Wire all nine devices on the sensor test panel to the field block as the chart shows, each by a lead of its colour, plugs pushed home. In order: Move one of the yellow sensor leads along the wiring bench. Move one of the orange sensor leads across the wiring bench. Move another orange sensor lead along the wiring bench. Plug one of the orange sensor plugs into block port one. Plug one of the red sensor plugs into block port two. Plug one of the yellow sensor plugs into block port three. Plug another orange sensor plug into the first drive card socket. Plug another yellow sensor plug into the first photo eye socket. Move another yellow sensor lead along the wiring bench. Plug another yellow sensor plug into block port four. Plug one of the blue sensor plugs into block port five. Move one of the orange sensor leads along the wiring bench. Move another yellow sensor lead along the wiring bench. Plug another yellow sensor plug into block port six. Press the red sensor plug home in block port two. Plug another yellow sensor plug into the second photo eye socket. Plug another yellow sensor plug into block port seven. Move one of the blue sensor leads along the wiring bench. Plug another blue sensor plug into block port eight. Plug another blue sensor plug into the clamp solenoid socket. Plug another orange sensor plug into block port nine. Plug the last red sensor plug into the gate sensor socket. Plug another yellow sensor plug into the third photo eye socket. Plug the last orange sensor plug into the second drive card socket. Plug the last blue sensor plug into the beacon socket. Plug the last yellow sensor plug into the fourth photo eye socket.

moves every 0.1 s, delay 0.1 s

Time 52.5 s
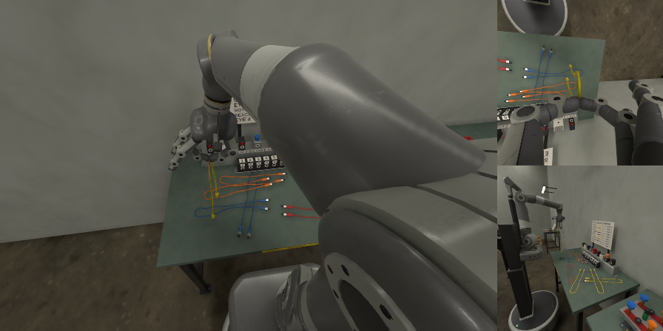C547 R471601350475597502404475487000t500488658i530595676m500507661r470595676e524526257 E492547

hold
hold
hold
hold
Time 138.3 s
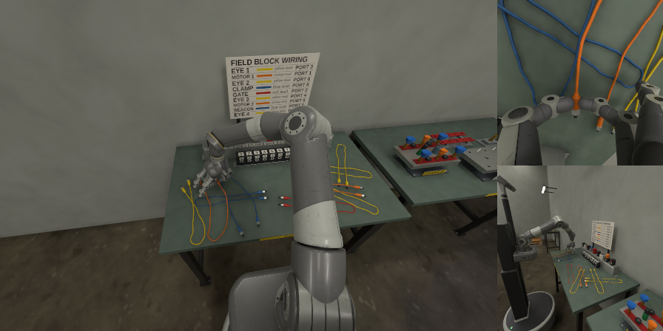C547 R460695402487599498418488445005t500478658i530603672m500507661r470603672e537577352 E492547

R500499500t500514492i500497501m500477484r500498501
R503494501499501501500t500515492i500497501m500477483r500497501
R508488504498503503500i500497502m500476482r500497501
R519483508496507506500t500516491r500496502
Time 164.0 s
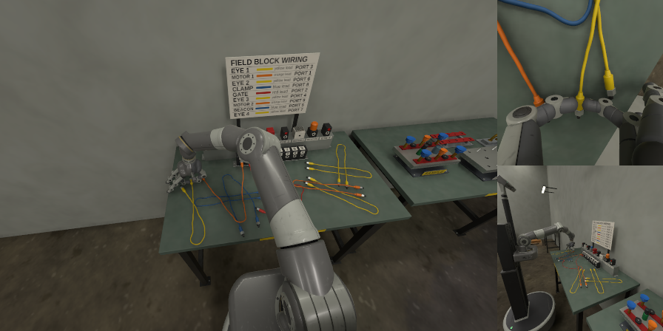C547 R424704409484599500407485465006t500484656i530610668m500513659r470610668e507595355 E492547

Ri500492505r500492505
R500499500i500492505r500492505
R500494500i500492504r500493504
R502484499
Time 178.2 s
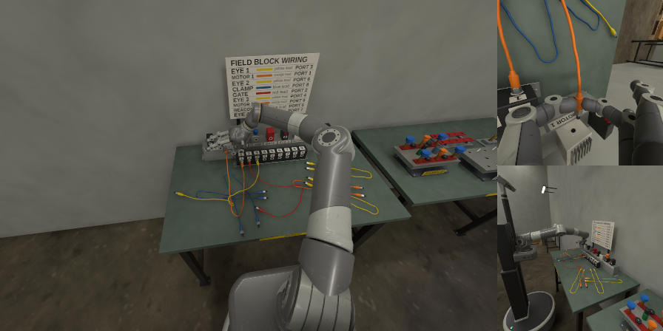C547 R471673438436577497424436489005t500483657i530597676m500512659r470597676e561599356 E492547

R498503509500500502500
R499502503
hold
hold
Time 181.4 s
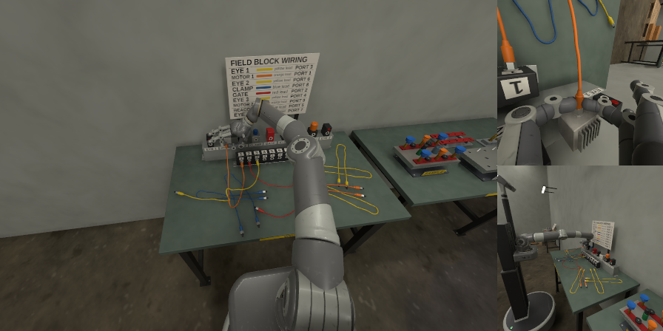C547 R470673448434575491426434491007t500482657i530597676m500512660r470597676e546609362 E492547

Rt500495500m500504500
Rt500492501i500513492m500510500r500513492
Rt500493501i500517490m500508500r500517490
Rt500497501i500516490r500516490
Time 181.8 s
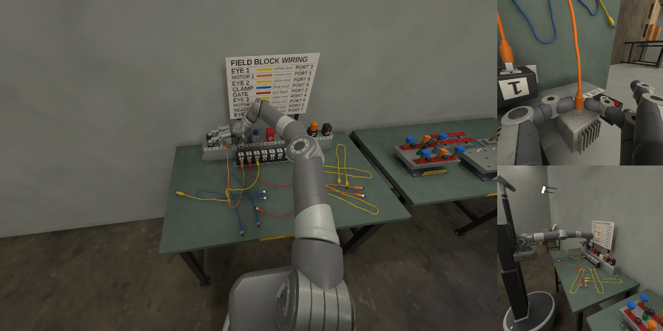C547 R470674448435575491426434491017t500478657i530599675m500518660r470599675e545609361 E492547

Ri500516489m500501500r500516489
Rt500501500i500512491r500512491
hold
Ri500504497r500504497
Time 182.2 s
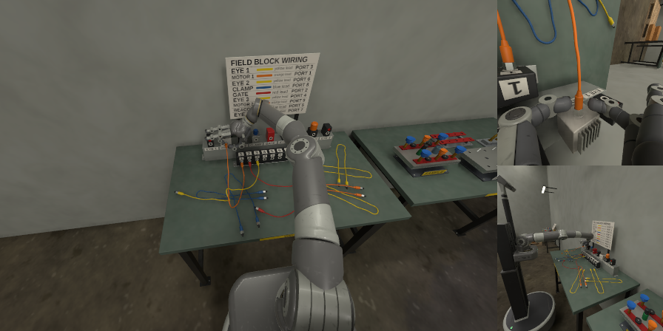C547 R470674448435575491426434491025t500475657i530622659m500523660r470622659e545609361 E492547

R502498498
R505495495
R508490489501500498500
R508487482501500495500i500501499r500501499
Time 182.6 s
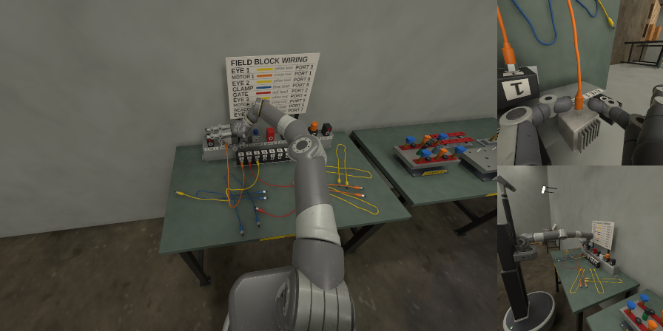C547 R471672447435575491425434491024t500475657i530624658m500522660r470624658e550605360 E492547

R503486474501498492500
R496488467501495489500
R483496466502489489500e492475493
R471504466503483489500e477487500
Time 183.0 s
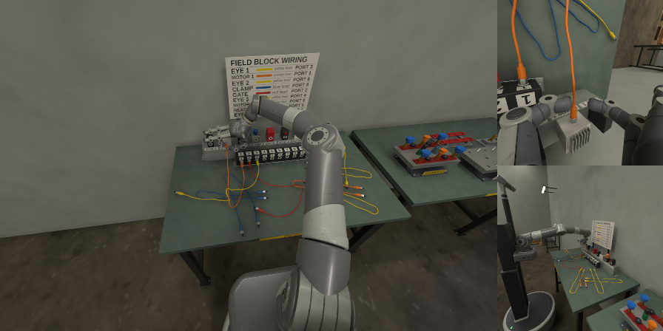C547 R472667436444582491419443487024t500475657i530625657m500522660r470625657e554593356 E492547

R461510468504479490500
R456511468505477491500
R455510467505477492500
R455509468506477492500
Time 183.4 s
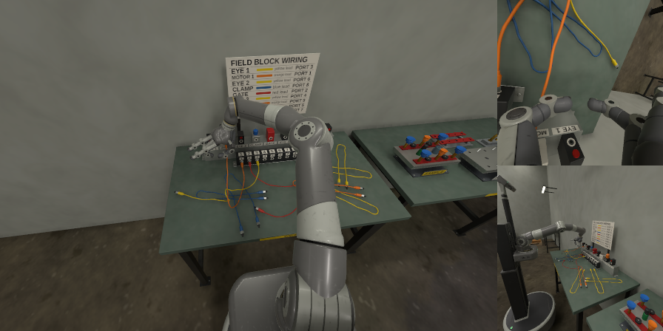C547 R454672420463591482421459455024t500475657i530625657m500522660r470625657e537588357 E492547

R455509468507477492500
R455508467507476494500
R457511468508477495500
R458515470509478495500e464504495
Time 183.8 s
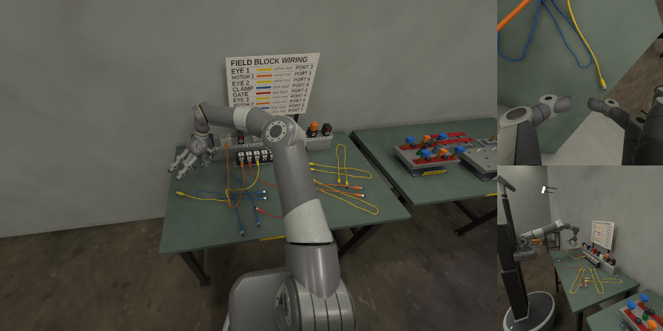C547 R437675407478596481437471428024t500475657i530625657m500522660r470625657e523587356 E492547

R460519471508479496500e467508495
R464521474507481498500e470507494
R474517481506486499500
R484510487504492500500
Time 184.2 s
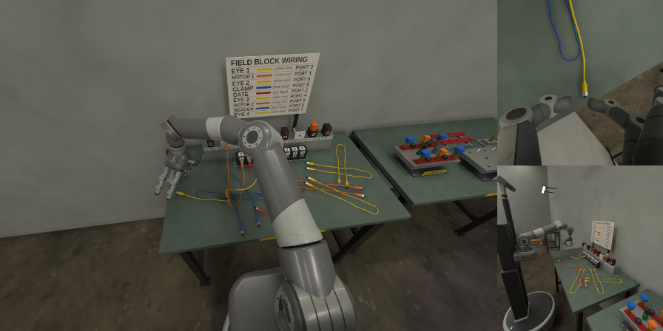C547 R418684394490599488465485408024t500475657i530625657m500522660r470625657e505589353 E492547

R493505495502496500500
R499501499
hold
hold
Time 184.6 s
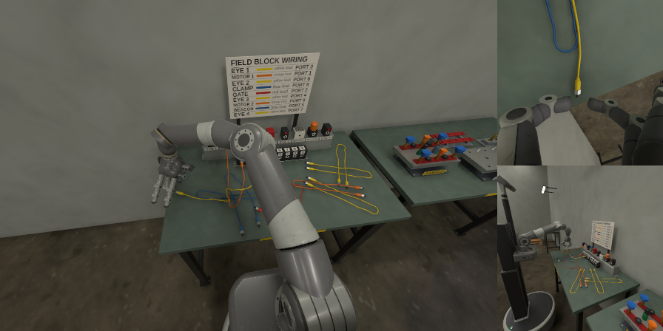C547 R415686392491599490470488405024t500475657i530625657m500522660r470625657e504590352 E492547

hold
hold
R500506500
R501512499
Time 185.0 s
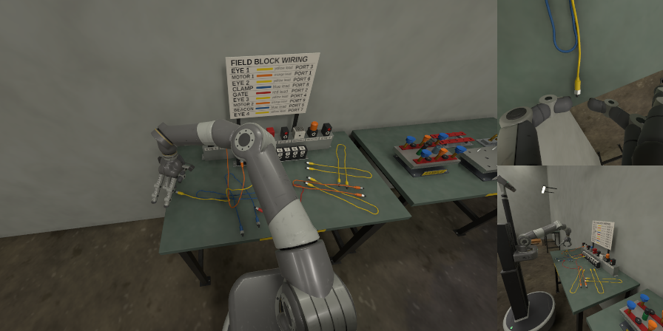C547 R415687392491599490470488405024t500475657i530625657m500522660r470625657e503590352 E492547

R501521498
R502527498
R501528498
R501524498500499500500
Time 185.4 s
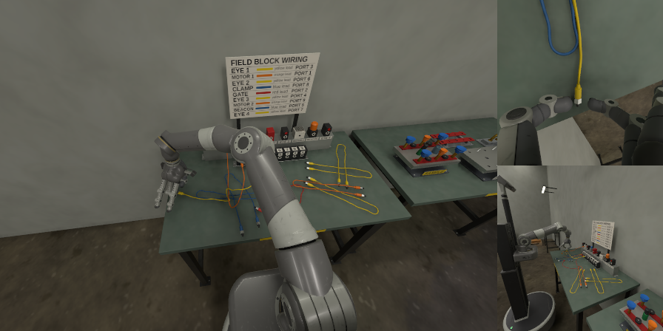C547 R415698391491599490470488405024t500475657i530625657m500522660r470625657e503595354 E492547

R501517499
R501511500
R500507500
R500504500
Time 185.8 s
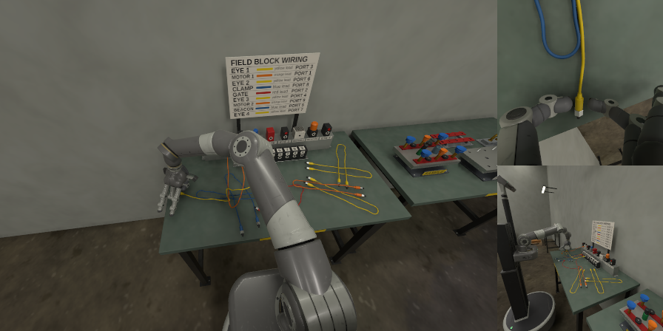C547 R415704391491599490471488405024t500475657i530625657m500522660r470625657e502598354 E492547

Rt500500501
hold
Rt500503501m500496500
Rt500504501
Rm500496501
Rt500503501m500496501
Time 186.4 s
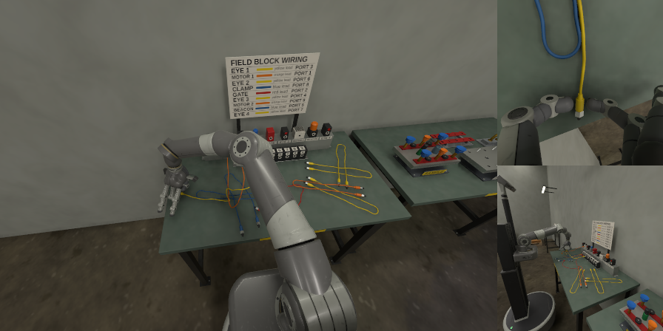C547 R415704391491599490471488405017t500478657i530625657m500519660r470625657e502598355 E492547

Rt500503501m500495500
Rm500494500
Rt500503500m500494499
Rt500499500m500499499
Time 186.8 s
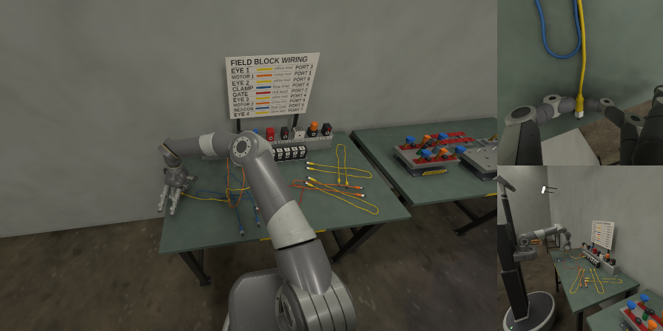C547 R415704391491599490471488405010t500481658i530625657m500515660r470625657e502598355 E492547

Rt500504497i500497503m500492495r500497503
Rt500509495i500493506m500484490r500493506
Rt500513492i500493506m500478486r500493506
Ri500492506m500480487r500492506
